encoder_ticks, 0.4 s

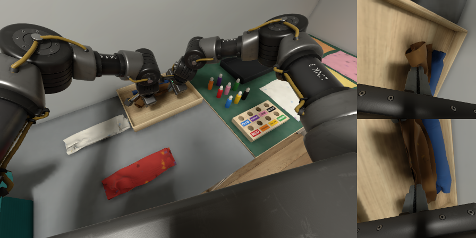R joints 91 21 -111 85 -44 -15 44, 673 -112 56, 45 24 -86, 83 24 51, 2. L joints 96 -8 -120 75 -65 -17 100, 637 19 56, 49 12 -86, 83 24 51, 3. Torso joints 705. Base. Head -14 55. Camera 120 -17 590, 56 -14 -82, -24 -97 0
3084,2288,783,3011,1546,1876,2544,2,3140,1961,679,2901,1304,1857,3191,3,705,0,0,2048,1889,2674

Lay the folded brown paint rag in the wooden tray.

3083,2287,783,3010,1542,1879,2544,4,3137,1962,680,2902,1303,1857,3192,4,704,0,0,2048,1889,2674
